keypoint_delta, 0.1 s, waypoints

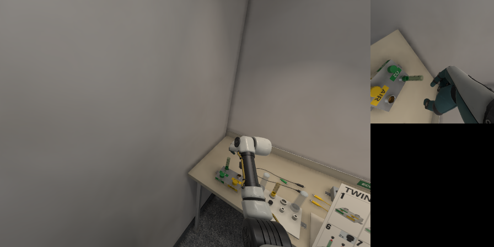R 295 530 581, 37 86 36, -68 -1 73, 20, tips 15 22 124, 15 72 126, 7 44 74, -10 40 66, -22 39 60. Base. Camera 719, 0 49 87, 100 0 0

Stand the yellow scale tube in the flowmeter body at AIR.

R579484434501501499492501503t500499500i501500500m500500500r500500499l500500499 B500500500
